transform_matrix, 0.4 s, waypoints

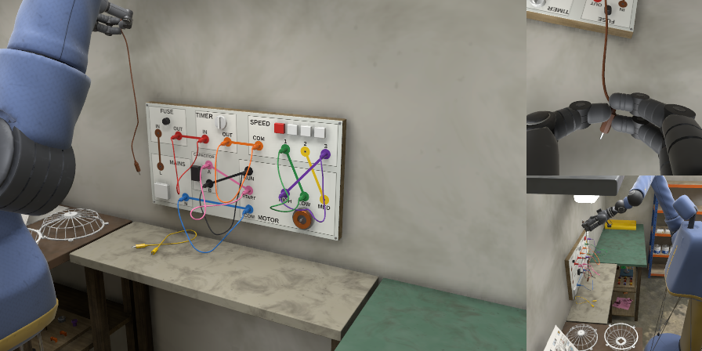R 748 194 1487, 87 2 -49, -8 99 -10, 0, tips 0 -15 158, 15 3 161, -15 7 160. Base. Camera -398 -933 1526, 83 48 -29, 50 -87 -1
matrix: -0.486 -0.081 0.870 0.748 -0.128 0.992 0.021 0.194 -0.864 -0.101 -0.493 1.487; gripper: 0.000; thumb: 0.000 -0.015 0.158; index: 0.015 0.003 0.161; middle: -0.015 0.007 0.160
base: 0.000 0.000 0.000

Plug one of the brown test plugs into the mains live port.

matrix: -0.804 -0.118 0.583 0.722 -0.136 0.991 0.013 0.119 -0.579 -0.069 -0.812 1.389; thumb: 0.000 0.008 0.141; index: 0.015 -0.016 0.146; middle: -0.015 -0.014 0.146
